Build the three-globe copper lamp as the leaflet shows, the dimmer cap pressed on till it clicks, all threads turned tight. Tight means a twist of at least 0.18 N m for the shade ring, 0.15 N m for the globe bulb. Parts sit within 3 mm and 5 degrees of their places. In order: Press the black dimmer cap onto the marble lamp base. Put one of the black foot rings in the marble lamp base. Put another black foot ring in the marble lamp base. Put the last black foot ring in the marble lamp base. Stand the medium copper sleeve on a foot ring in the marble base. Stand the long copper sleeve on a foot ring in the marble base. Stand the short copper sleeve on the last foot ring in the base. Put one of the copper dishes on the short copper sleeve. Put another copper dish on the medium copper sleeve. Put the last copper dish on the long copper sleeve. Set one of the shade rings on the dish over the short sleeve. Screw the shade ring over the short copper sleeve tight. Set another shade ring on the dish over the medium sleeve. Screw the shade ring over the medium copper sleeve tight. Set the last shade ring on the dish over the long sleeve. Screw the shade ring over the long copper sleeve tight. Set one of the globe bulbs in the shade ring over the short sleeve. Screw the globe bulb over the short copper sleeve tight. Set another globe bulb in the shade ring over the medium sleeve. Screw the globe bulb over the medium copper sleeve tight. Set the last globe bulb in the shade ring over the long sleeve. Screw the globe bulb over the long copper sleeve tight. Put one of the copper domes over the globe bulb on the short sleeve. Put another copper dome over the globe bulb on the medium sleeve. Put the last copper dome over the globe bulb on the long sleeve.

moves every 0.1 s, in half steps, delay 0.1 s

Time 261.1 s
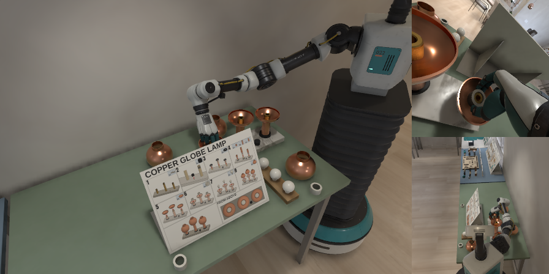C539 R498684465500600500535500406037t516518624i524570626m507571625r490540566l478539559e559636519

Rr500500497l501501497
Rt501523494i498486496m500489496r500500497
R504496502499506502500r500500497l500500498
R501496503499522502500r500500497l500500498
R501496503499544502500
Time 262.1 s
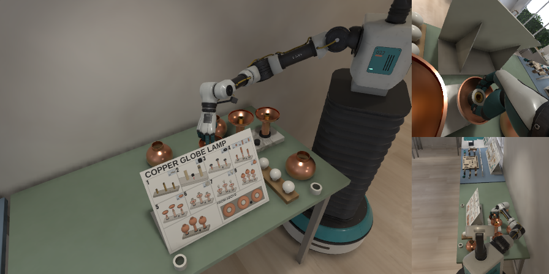C539 R498684465500600501477501403035t516521624i524570626m507571625r490541558l478541552e561638541

R503496503499582502500
R501496503500586500500t501522495r500502499
R503496503500590500500
R503496503502598501500
R503496503502610501500
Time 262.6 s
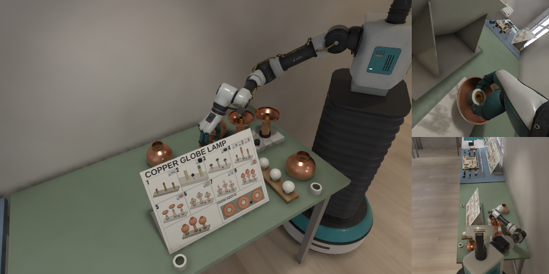C539 R498684465500600500419500442035t516521624i524570626m507571625r490543556l478542551e566644546

R503496503502606501500
R504496502502582501500
R505496504502550501500t500511498i499493499m500494499
R505496504502520501500t501500500i500501500m500499500
R505496504502494501500t500498500i500502500m500502500
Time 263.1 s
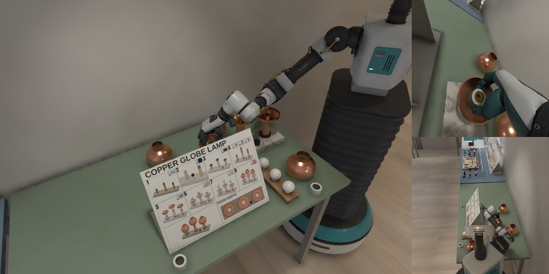C539 R498684466500600500400500505036t516520624i524571626m507571625r490543556l478542551e574658524

R504494502502470501500t500496500i500504500m500504500
R502494501500440500500t499495500i500507500m500506500r500499502l500499501
R502496501500410500500t499496500r500497503l500498504
R504496502500394500500t499499500i499503500m500502500r500498506l500499503
R504494500498396499500r500499504l501499506
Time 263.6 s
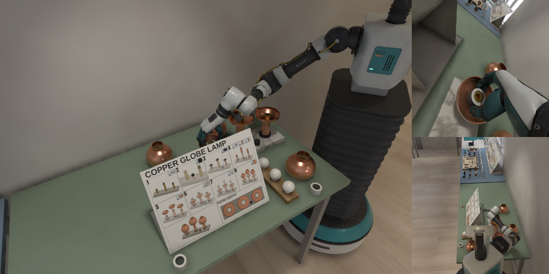C539 R498684466499600501407500462048t516515624i524578626m507578626r490541558l478540554e571654535

R503494499498404499500t499501500
R503494497498412499500r500500502l501499504
R503494499498416499500i500499500r500500502
R503494499498420499500r500500502
R502494501498420499500r500500502
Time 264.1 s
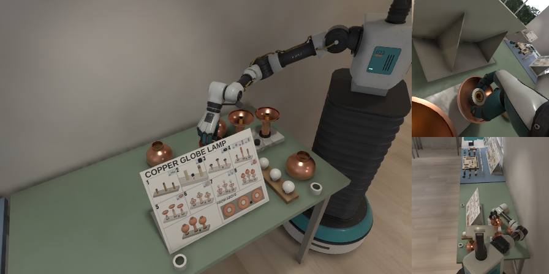C539 R498684466500600501460501408047t515516624i523578626m507578626r490540563l479539559e563638547

R503496499498418499500r500500502
R503496499500416500500t500504500i500496500m499496500r500500502
R505496498500426500500t500505500i500494500m499495500
R505496498500440500500t500505500i500494500m500495500
R507496499500462500500t500504500i500498500m500495500
